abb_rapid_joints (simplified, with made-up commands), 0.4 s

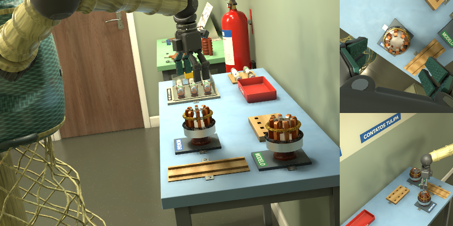R joints 137 59 43 118 -72 -76 32, 631 -335 1113, 0 1 -100, 26 -97 -1, 112. Torso joints 704. Base. Camera 371 -1821 1493, 11 95 -31, 98 -16 -13
MoveAbsJ [137.1,59.4,43.5,117.8,-71.6,-76.4,31.7], v10, fine, tool0;
g_MoveTo 112.0;
Set_torso [703.8];
Set_base [0.0,0.0,0.0];

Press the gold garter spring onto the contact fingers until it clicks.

Stop;
